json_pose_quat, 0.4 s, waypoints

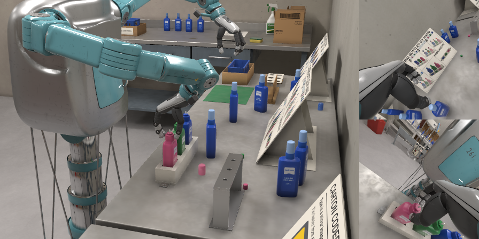R 370 -126 146, -1 1 -100, -99 12 1, 32, tips 15 23 124, 21 70 125, 4 70 125. L 455 382 308, 0 0 -100, -97 26 0, 48, tips 15 -15 124, 21 -78 125, 4 -78 125. Base. Camera 761 -1314 649, -27 90 -34, 96 29 -1
{"right": {"position": [0.370, -0.126, 0.146], "rotation": [0.000, -0.662, 0.750, 0.004], "gripper": 0.032, "thumb": [0.015, 0.023, 0.124], "index": [0.021, 0.070, 0.125], "middle": [0.004, 0.070, 0.125]}, "left": {"position": [0.455, 0.382, 0.308], "rotation": [0.001, 0.610, -0.792, 0.001], "gripper": 0.048, "thumb": [0.015, -0.015, 0.124], "index": [0.021, -0.078, 0.125], "middle": [0.004, -0.078, 0.125]}, "base": [0.000, 0.000, 0.000]}

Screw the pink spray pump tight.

{"right": {"position": [0.371, -0.127, 0.145], "rotation": [-0.001, -0.737, 0.676, 0.000], "gripper": 0.031, "thumb": [0.015, 0.022, 0.124], "index": [0.021, 0.071, 0.125], "middle": [0.004, 0.069, 0.125]}, "left": {"rotation": [0.001, 0.610, -0.793, 0.001]}}
